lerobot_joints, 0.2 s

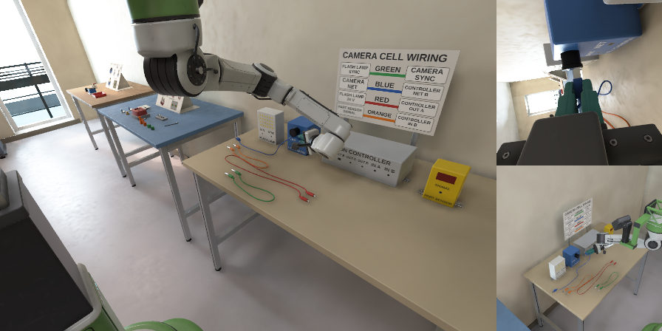R joints -19 77 120 84 -26 -115 -53, 863 38 129, 46 85 -26, 0 -29 -96, 11. Torso joints 557. Base. Camera 47 -557 595, 55 66 -51, 73 -68 -8
{"j1.pos": -19.5, "j2.pos": 77.2, "j3.pos": 120.2, "j4.pos": 83.5, "j5.pos": -26.3, "j6.pos": -115.0, "j7.pos": -53.0, "grip.pos": 12, "t1.pos": 556.7, "forward.pos": 0.0, "left.pos": 0.0, "turn_left.pos": 0.0}

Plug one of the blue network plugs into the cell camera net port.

{"j1.pos": -18.1, "j2.pos": 73.7, "j3.pos": 122.5, "j4.pos": 76.7, "j5.pos": -23.4, "j6.pos": -113.1, "j7.pos": -52.1, "grip.pos": 0, "t1.pos": 556.6, "forward.pos": -0.1, "left.pos": 0.1, "turn_left.pos": 0.0}
